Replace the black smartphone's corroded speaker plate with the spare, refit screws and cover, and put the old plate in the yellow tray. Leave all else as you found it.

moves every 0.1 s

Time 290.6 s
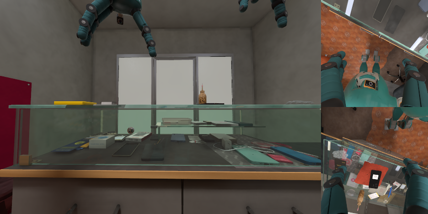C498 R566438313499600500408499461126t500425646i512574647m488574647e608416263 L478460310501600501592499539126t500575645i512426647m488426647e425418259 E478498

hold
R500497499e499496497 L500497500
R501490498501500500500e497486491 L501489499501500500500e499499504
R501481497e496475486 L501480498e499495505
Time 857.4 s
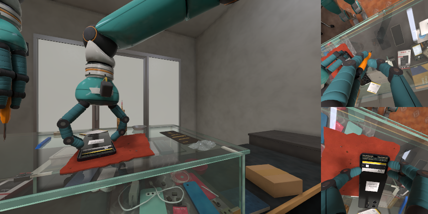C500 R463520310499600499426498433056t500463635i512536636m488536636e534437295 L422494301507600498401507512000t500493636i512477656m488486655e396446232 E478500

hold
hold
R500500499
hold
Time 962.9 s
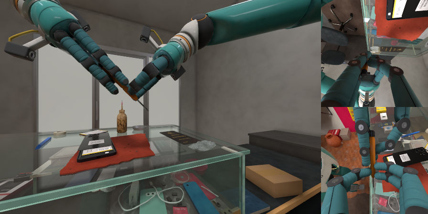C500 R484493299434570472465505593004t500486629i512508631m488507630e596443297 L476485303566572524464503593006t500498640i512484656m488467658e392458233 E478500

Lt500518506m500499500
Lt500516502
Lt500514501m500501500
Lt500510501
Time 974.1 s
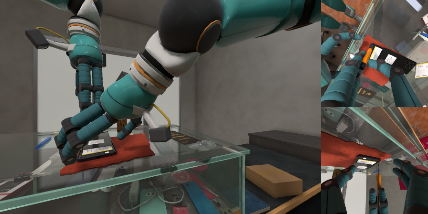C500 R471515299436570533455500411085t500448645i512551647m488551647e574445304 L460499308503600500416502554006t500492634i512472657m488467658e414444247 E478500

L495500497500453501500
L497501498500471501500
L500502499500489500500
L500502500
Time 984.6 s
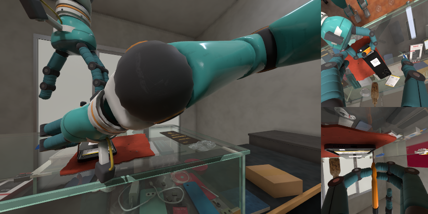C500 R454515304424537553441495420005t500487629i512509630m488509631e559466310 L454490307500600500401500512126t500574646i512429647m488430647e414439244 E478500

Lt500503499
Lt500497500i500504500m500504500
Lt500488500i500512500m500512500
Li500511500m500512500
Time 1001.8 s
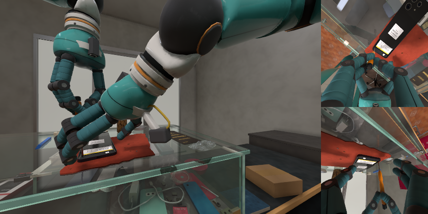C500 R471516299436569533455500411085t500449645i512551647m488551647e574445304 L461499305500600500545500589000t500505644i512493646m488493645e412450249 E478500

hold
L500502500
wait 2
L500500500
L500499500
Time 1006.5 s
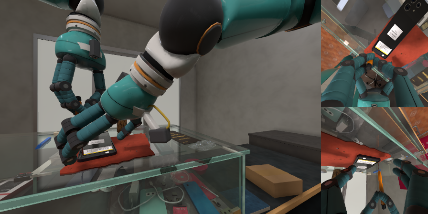C500 R471516299436569533455500411085t500449645i512551647m488551647e574445304 L460499306500600500545500589000t500504644i512493646m488494645e412450249 E478500

L500497500
hold
hold
hold
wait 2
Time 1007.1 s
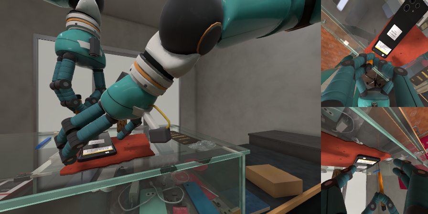C500 R471515299436569533455500411085t500449645i512551647m488551647e574445304 L460498306500600500545500589000t500504644i512493646m488494645e413450249 E478500

L499500500500479500500
L498500499500458500500
L498499499500450500500
L499500499500449500500
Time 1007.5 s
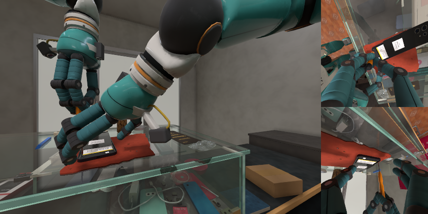C500 R471516299436569533455500411085t500449645i512551647m488551647e574445304 L460498305500600500488500599000t500504644i512493646m488494645e412448248 E478500

L499499498500449501500e501489495
L499500498500448501500
L500500498501449500500
L500501498500449500500
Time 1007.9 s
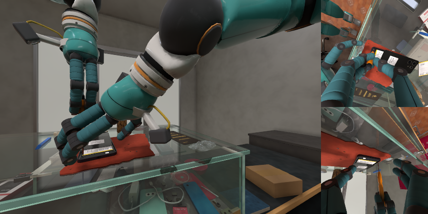C500 R471516299436569533455500411085t500449645i512551647m488551647e574445304 L460499304500600500422500563000t500504644i512493646m488494645e413444246 E478500

L500499498500449500500
L501499499500452500500
L501501499500471500500i500503499
L501502499500490500500
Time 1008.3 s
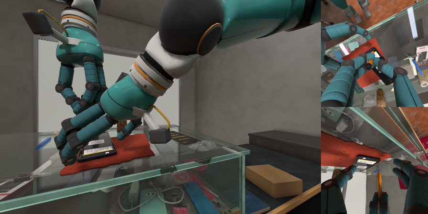C500 R471516299436569533455500411085t500449645i512551647m488551647e574445304 L460499304500600500401500512000t500504644i512493646m488494645e413441245 E478500

L500501500
hold
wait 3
L500501500
L499502500
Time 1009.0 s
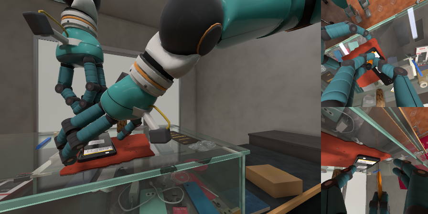C500 R471516299436569533455500411085t500449645i512551647m488551647e574445304 L460499304500600500401500512000t500504644i512493646m488494645e413441245 E478500

hold
hold
hold
hold
hold
L501500500
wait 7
L500501500
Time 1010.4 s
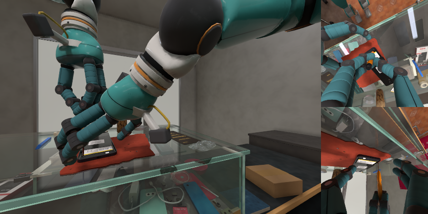C500 R471516299436569533455500411085t500449645i512551647m488551647e574445304 L460499304500600500401500512000t500504644i512493646m488494645e413442245 E478500

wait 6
L500501500
hold
hold
hold
hold
hold
L500501501500521500500
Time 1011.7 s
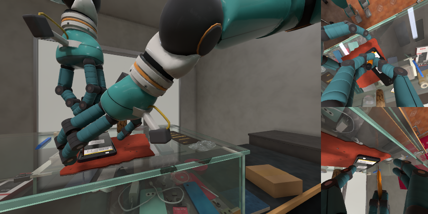C500 R471516299436569533455500411085t500449645i512551647m488551647e574445304 L460500304500600500401500512000t500504644i512493646m488494645e413442245 E478500

L499501502500542500500
L499501502500550500500
L499501502500551500500
L500501503500552500500e501506504
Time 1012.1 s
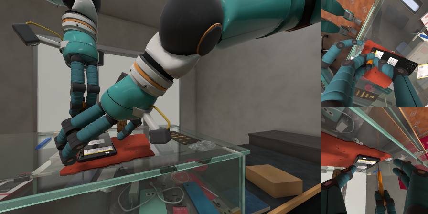C500 R471516299436569533455500411085t500449645i512551647m488551647e574445304 L460500305500600500431500573000t500504644i512493646m488494645e412446247 E478500

L501501503500551500500
L502501503500551500500
L501501502500552500500
L501501502499551500500
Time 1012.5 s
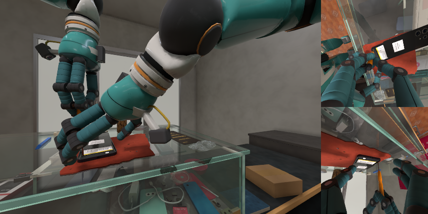C500 R471516299436569533455500411085t500449645i512551647m488551647e574445304 L460500306500600500501500600000t500504644i512493646m488494645e412448248 E478500

L502501502499548500500
L502501501500530500500
hold
hold
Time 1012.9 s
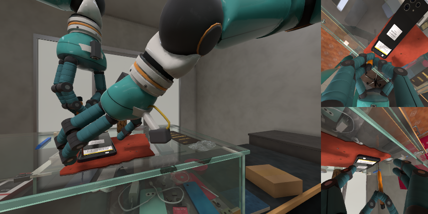C500 R471516299436569533455500411085t500449645i512551647m488551647e574445304 L461500306500600500545500589000t500504644i512493646m488494645e413451249 E478500

hold
L500501500500522499500
L502501500500544499500
L502501500500552500500
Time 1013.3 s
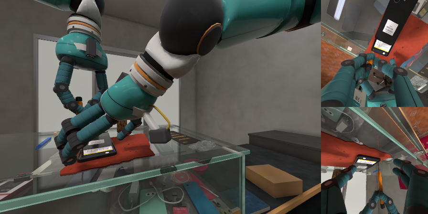C500 R471516299436569533455500411085t500449645i512551647m488551647e574445304 L461500306500600500571500570000t500504644i512493646m488494645e413452250 E478500

L503501500500553500500
L503501500499553500500
L502501499499554500500
L502502498500554499500e498503500
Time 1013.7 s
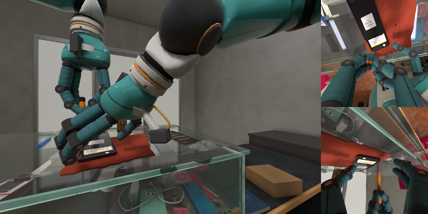C500 R471516299436569533455500411085t500449645i512551647m488551647e574445304 L462500306499600500600501498000t500504644i512493646m488494645e413455251 E478500

L501501498500550499500
L500501499500531500500
L500501500500511500500
hold
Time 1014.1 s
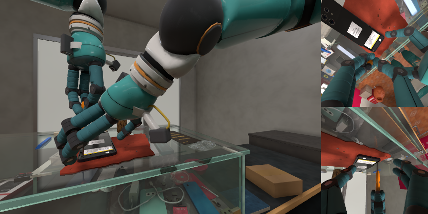C500 R471516299436569533455500411085t500449645i512551647m488551647e574445304 L462500305500600500588500452000t500504644i512493646m488494645e413455251 E478500

hold
L500501499499522500500
L500501498499545500500
L500501497500553500500
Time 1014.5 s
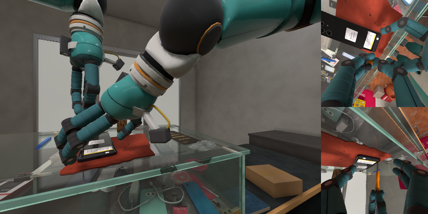C500 R471516299436569533455500411085t500449645i512551647m488551647e574445304 L462500305500600500567500426000t500504644i512493646m488494645e413456251 E478500

L500501497500553499500e497497497
L499501498499553499500
L499501498499553500500
L498501498500553500500e498503500
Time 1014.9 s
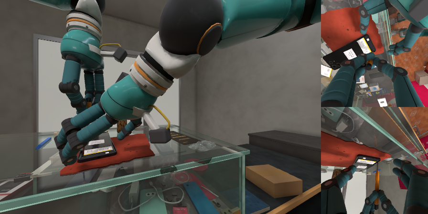C500 R471516299436569533455500411085t500449645i512551647m488551647e574445304 L462500304500600500494500400000t500504644i512493646m488495645e412457251 E478500

L498501499500550500500
L498501500500532500500
hold
L500500500i500504498
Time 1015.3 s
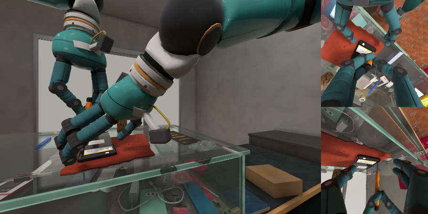C500 R471516299436569533455500411085t500449645i512551647m488551647e574445304 L461500304500600501448500414000t500503644i512493646m488496644e411458250 E478500

hold
hold
L500498500
L500495500499497500500
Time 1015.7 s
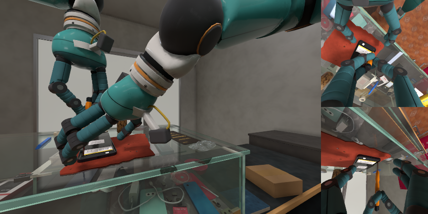C500 R471516299436569533455500411085t500449645i512551647m488551647e574445304 L461500304500600500449500414000t500503644i512493646m488496644e411457250 E478500

L501496501500478500500
L502498501500458500500
L502500501500450500500
L501500502501448500500
